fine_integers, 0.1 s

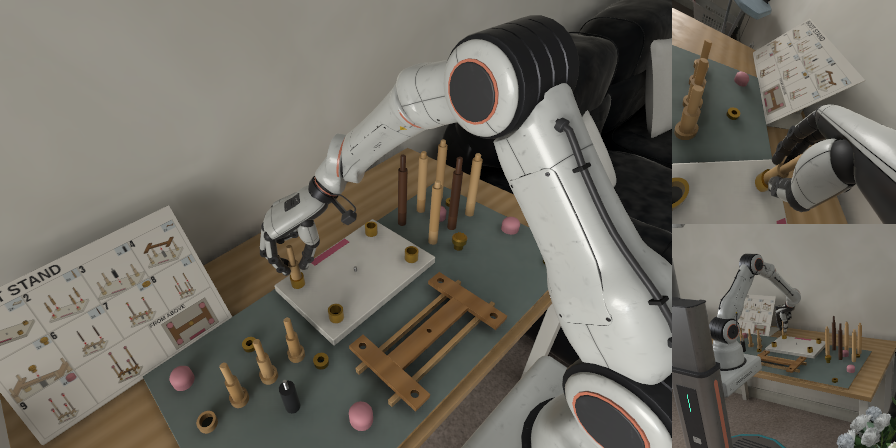R 689 44 110, 5 3 -100, 56 83 5, 19, tips 22 46 177, 34 85 178, 9 88 177, -14 61 79, -31 59 72. Base. Camera 84 351 781, 62 -45 -65, -65 -76 -9
68941,4444,10960,9053,29617,659,1903,2212,4576,17665,3371,8465,17766,921,8753,17746,-1423,6145,7916,-3104,5939,7203,0,0,0

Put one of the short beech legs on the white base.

68909,4403,13306,8949,29656,791,2587,2212,4076,17665,3369,9116,17768,921,9302,17746,-1434,6068,8146,-3022,5837,7405,-4,6,2
